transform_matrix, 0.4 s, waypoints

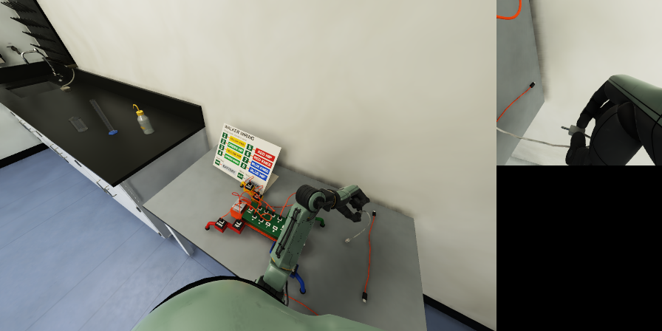R 227 -550 250, -68 -52 -51, 57 -82 8, 1, tips 23 41 129, 24 68 131, 8 54 75, -13 52 68. Base. Head -24 44. Camera 105 -34 807, 66 -29 -69, -40 -92 0
matrix: 0.459 0.568 -0.683 0.227 0.233 -0.819 -0.525 -0.550 -0.857 0.082 -0.509 0.250; gripper: 0.001; thumb: 0.023 0.041 0.129; index: 0.024 0.068 0.131; middle: 0.008 0.054 0.075; ring: -0.013 0.052 0.068
base: 0.000 0.000 0.000
head: -0.415 0.767

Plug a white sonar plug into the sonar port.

matrix: 0.460 0.566 -0.684 0.277 0.235 -0.821 -0.520 -0.411 -0.856 0.079 -0.511 0.199; gripper: 0.000; thumb: 0.025 0.050 0.125; index: 0.026 0.060 0.126; ring: -0.013 0.051 0.068
base: 0.000 0.000 -0.001
